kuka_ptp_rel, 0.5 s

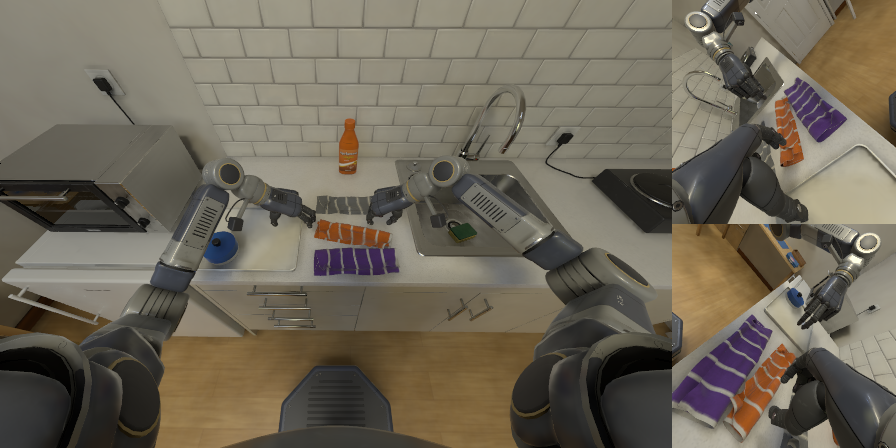R joints 46 68 -80 83 94 -68 -64, 525 -132 1024, 20 0 -98, 1 100 0, 22, tips 15 21 124, 16 73 126, 7 44 74, -10 40 66, -22 39 59. L joints 36 48 -51 85 69 -88 -66, 522 126 1022, 21 -1 -98, -2 100 -1, 89, tips 15 6 124, 23 -96 126, 6 -100 125, -10 -40 66, -21 -39 60. Torso joints 684. Base. Head 0 52. Camera 111 -1 1539, 62 0 -79, 0 -100 0

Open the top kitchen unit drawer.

R: PTP_REL {A1 -0.05, A2 0.00, A3 0.05, A4 -0.18, A5 0.08, A6 -0.05, A7 -0.13}
R: GRIP(22.1)
L: PTP_REL {A1 14.50, A2 -19.09, A3 -1.87, A4 22.88, A5 -13.18, A6 1.44, A7 8.76}
L: GRIP(43.0)
L: SET_thumb({thumb_x 0.2, thumb_y -20.6, thumb_z 0.3})
L: SET_index({index_x -0.1, index_y 17.3, index_z 0.2})
L: SET_middle({middle_x -0.1, middle_y 17.8, middle_z 0.0})
